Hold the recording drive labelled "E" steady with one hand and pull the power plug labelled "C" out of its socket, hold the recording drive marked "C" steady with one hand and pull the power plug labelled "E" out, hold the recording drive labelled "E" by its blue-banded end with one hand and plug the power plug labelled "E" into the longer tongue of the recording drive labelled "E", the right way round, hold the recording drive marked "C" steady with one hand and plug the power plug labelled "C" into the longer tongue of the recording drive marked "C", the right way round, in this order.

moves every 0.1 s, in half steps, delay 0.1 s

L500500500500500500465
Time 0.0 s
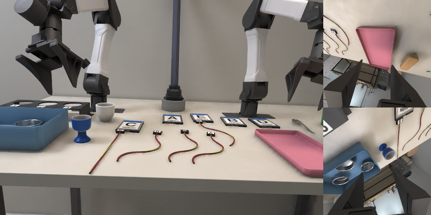C514 R431529402520584450589464474075 L596530399466583455593521470075

R504500505501500502500 L497500500503500500500
R513502512504502502500 L491502502507500502500
R532504528510504505500 L478506508517498504500
R561506545514506507500 L460508511525498507500
R591510564521506508500 L438508517535498509500
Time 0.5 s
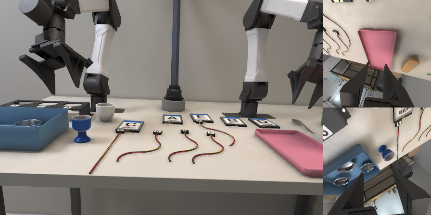C514 R434529404518586452590466472075 L593530400465585460593525472040

R612512580526508512500 L420506524545498511500
R622512585526508514500 L410504531552496511500
R628510585526506517500 L406502532556494509500
R628510585521506518500 L403502535559492507500
R627510588517504520500 L401502536561492505500
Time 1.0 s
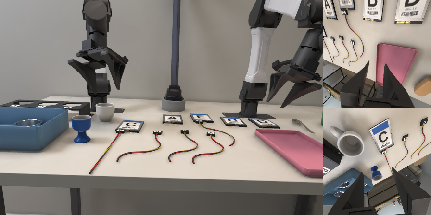C514 R459531419509594467591479465075 L576532406459590489591540486040

R630504585510504518500 L404502539559492501500
R635502584505504517500 L407502542558492497500
R639504586502502517500 L408502543559492491500
R637512587499502517500 L411502544558492487500
R636518588496496517500 L412506545554494482500
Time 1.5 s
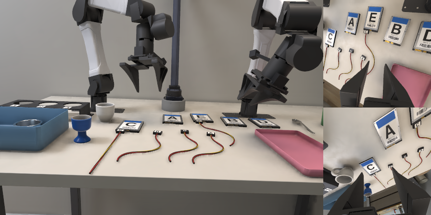C514 R488533437497596473592492462075 L556533415460588525592539509040

R634522590492490515500 L416508547548496479500
R635528587489480512500 L422516550540502473500
R635536581488470511500 L432524549530508468500
R624544572488464511500 L439534546518514469500
R608548562487460509500 L448542540505518469500
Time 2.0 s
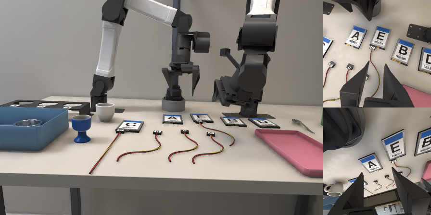C514 R517538454493594466597497474075 L540536425476583550597518517040

R589546550488462508500 L459546538498522473500
R574540536490468504500 L469548538492524475500
R559534522491476502500 L480546531490522479500
R546530513493482501500 L487540525491518487500
R528526508494488502500 L493532517495512491500
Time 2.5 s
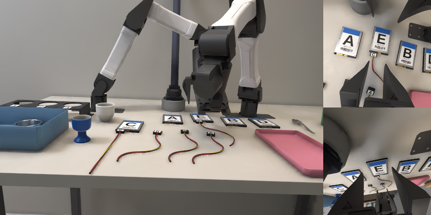C514 R533546462498591459600500496075 L532544432497587549600502502040

R511522506 L496524511
R501518504498496504500 L497518505500502494500
hold
hold
L501508502
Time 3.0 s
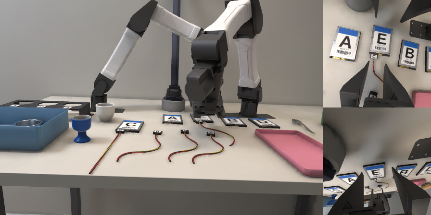C514 R535549463499591458600501499075 L531547434501588548600499499040

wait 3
R499506496500500500500 L497508505498498501500
R498502489503504497500 L494508511497498505500
R494508481506508498500 L490518519497496508500
R489512475506512498500 L489522523496494511500
R489516475503510500500 L487526522496494511500
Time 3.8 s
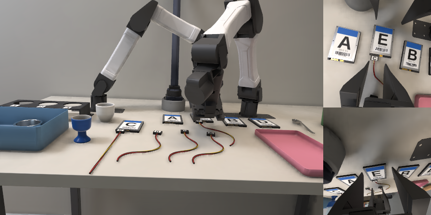C514 R534550461498591459600501496075 L530550436499588547600501500040

R491518481503508500500 L489528518495496510500
R496514490503504500500 L493528514500498506500
R499512496 L499526511501498502500
L499518508
R496508498501502502500
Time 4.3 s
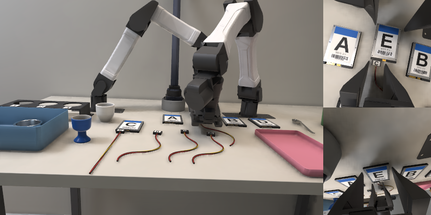C514 R533553458496592460600501493075 L529556438494589546600506502040

L498508507
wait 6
R495510494500502503500
R494514490497502503500
R494520490
R492526491 L498506507
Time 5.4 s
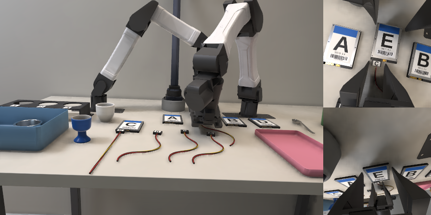C514 R533553458495591460600502492075 L529556438494589545600506502040

R493524492
R495522494
hold
hold
hold
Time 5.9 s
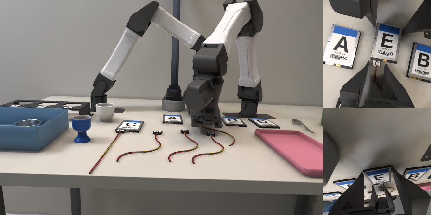C514 R533556458496591460600501492075 L529556438494589545600506502040

hold
hold
hold
hold
R497506497498502501486 L498506507504500499475
R499502498500500500500
R499502498
hold
R490512501501500504500
R486520502502500509500
R483522502 L500506506503500497490
R484522503
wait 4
R489516502502500506500
R494508500501500504500
R496504501501500502500
R500502500500500500500 L501506504
R505502490 L505504493502500499500
R511506479 L511504482
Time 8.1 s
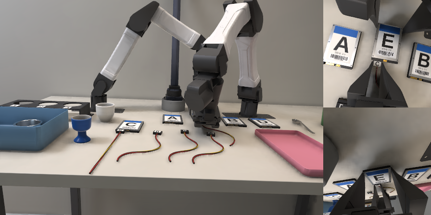C514 R533556458496591460600501492069 L529556438493589546600506503023

R516506473 L514502474
R519504470 L516502470
R516504473 L513502475
R513504481 L510502484
hold
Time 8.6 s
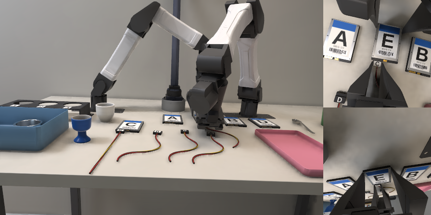C514 R535556454496591460600501492069 L531556434493589546600506503023

L503502495500502497500
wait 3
R490528522511500509500 L489514451478500506500
R473550551523498517500 L475526405458498513500
R462564565530498522500 L462532363439498519500
R457574575535498525500 L453534325422496523500
R455574579537498527500 L447532294409494527500
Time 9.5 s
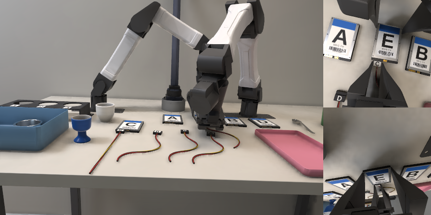C514 R535556454495592460600502493069 L532557432493589544600506503023

R460570575534498524500 L447530291409492527500
R473552548522500516500 L464524374446496518500
R486532523511500509500 L485514473487500506500
R487528519509500508500 L492512507500504503500
R487530519
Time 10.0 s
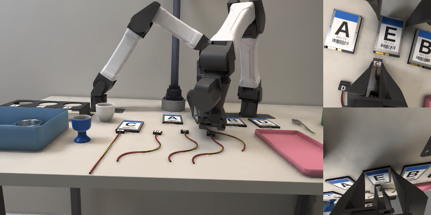C514 R535556454495592460600502493069 L531556429491591540600508504023

hold
L497516497
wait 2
R491522514505500506500 L497512497497502500500
R494512508503500503500 L497508497498500501500
R498508504501500502500 L499504498500500500500
R500504503501500502500 L499500498
R500504506498504501500 L496492495498500501500
R502504511498510501500 L495482494497500503500
R502504517500520503500 L496474490
R503504521501528502500 L498470486496500501500
R504504523501530502500 L497470487
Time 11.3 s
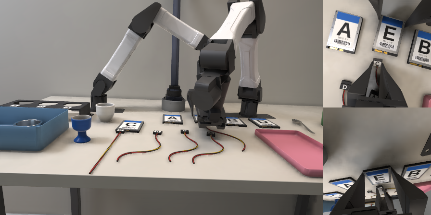C514 R535556455492591460599502485069 L531555428491591541600508504023

R503504521500528500500 L497474487
R505504517500522500500
R505504514500516500500
hold
hold
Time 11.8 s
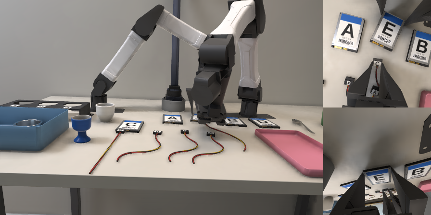C514 R534556457485591461595502468069 L530552427491591540600508503023

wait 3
R505496509502500499510 L498486494
R505486509502500496500 L496482495496500501500
R505482509 L498476494493500501500
R505476506 L499468496490500501500
R504468502500502497500 L500458497490500501500
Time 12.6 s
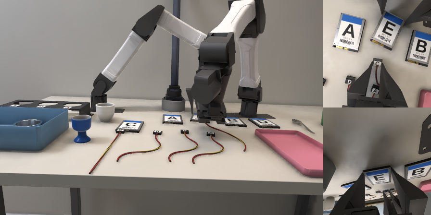C514 R534555458485591462595502468069 L530551427491591540600508503023

R502462496 L499450498490500501500
R482460489502504496500 L492456499494502502500
R457462482502506496500 L487466498500502506500
R421460468502510499500 L482472492505504509500
R394460458503514500500 L479474489508504512500
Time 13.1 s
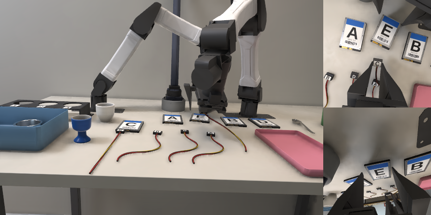C514 R532550456485591462594502466075 L529544427491593537600509502023

R378460455506516498500 L474482486511506512500
R372464458507516496500 L475490487513506512500
R369468460509516498500 L473498487512506511500
R369472463513518499500 L471500491511506509500
R369474466516518500500 L468504491507504508500
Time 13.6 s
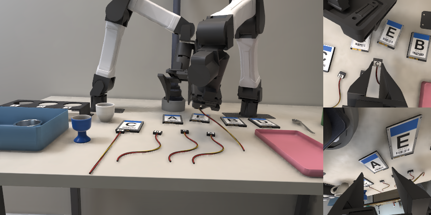C514 R507543447481592467590503456075 L525540425485589543598517499023

R369476469520518501500 L471506491507502505500
R369480471523518501500 L469508495
R370484473527518503500 L467510499506500500500
R368490474530518503500 L465514499
R368492474534518502500 L463516498503496497500
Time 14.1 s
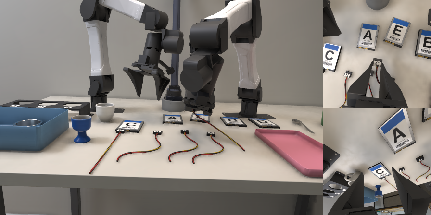C514 R481538438477596482583510445075 L519542423482587545598521498023

R374494472535518501500 L463520498503496495500
R376498465538516498500 L462522499502494493500
R378504461539512493500 L460524500502494490500
R380514457541508486500 L462524502502492490500
R386520451538502477500 L460524503502492487500
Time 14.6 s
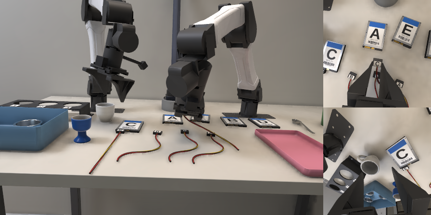C514 R455537430476597508576524439075 L512545422484587546599517502023

R392524446536494468500 L463522506502492487500
R403528447534484460500 L463522506502492487500
R417532448530478452500 L464520505502492487500
R435534450523474451500 L469520504502492490500
R453532456516472451500 L473520502501494492500
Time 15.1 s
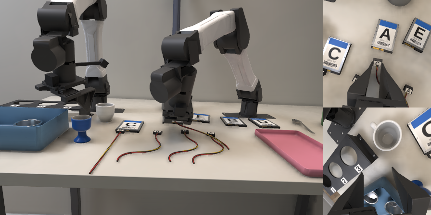C514 R433542420496594534584521450075 L504549423487588546599510508023

R468526464513474460500 L483526505501494492500
R480522475508480469500 L488534505502496493500
R486532478501488480500 L493538504
R489542478 L497538503
R489546478 L501532504
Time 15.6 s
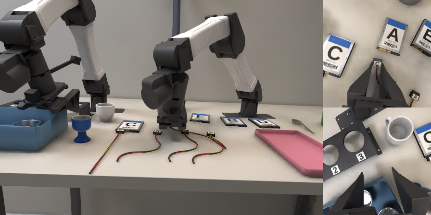C514 R428543416515587546594502466075 L500553423489588546599506512023

L502526506502500496500
L502520506
hold
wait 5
L501518504502500496540
L501518504502500496540
